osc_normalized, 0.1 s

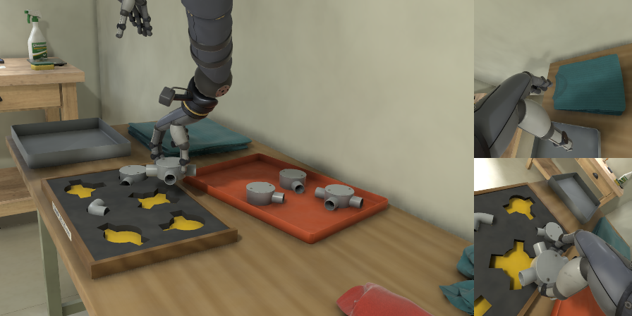R 309 -369 92, 0 0 -100, 24 97 0, 57, tips 15 9 124, 24 81 126, 6 82 125, -10 41 57, -21 41 52. L 540 -96 337, 0 0 -100, -100 0 0, 96, tips 15 12 123, 21 -106 124, 4 -106 125, -13 -107 122, -28 -104 102. Base. Camera -498 -926 433, 85 42 -32, 45 -89 4

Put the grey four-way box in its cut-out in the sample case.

[-0.081, 0.021, -0.017, -0.004, -0.005, -0.128, 0.11, 0.000, 0.000, 0.000, 0.000, 0.000, 0.000, 0.000, 0.000, 0.000, 0.000, 0.000, 0.000, 0.000, 0.000, 0.000, 0.000, 0.000, 0.000, 0.000, 0.000, 0.000, -1.00, 0.000, 0.000, 0.000, 0.000, 0.000, 0.000, 0.000, 0.000, 0.000, 0.000, 0.000, 0.000, 0.000, 0.000, 0.000, 0.000, 0.000, 0.000]
